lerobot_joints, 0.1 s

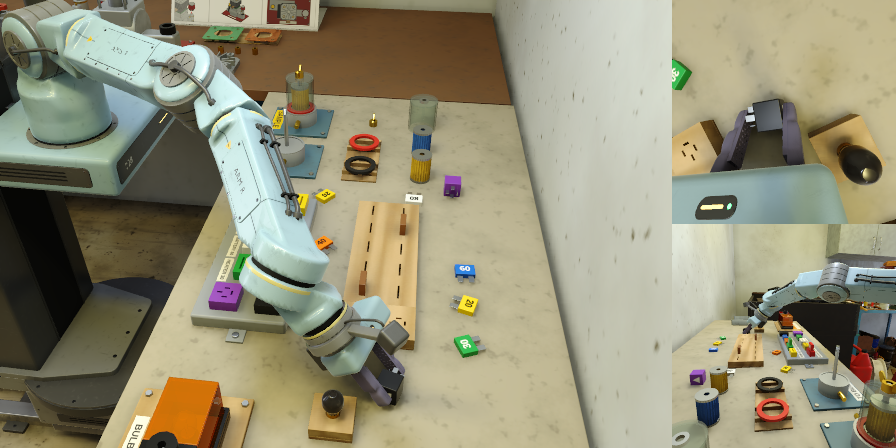R joints 27 83 -55 43 -69 -57 -50, 699 -513 16, 61 -19 -77, -29 -96 0, 36. Torso joints 506. Camera 709 -975 620, -11 79 -61, 99 14 0
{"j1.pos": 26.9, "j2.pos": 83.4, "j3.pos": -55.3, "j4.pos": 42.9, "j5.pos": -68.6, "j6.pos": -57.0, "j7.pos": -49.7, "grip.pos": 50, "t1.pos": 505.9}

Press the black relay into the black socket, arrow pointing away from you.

{"j1.pos": 23.3, "j2.pos": 79.6, "j3.pos": -56.1, "j4.pos": 50.1, "j5.pos": -69.5, "j6.pos": -56.7, "j7.pos": -48.4, "grip.pos": 41, "t1.pos": 506.0}
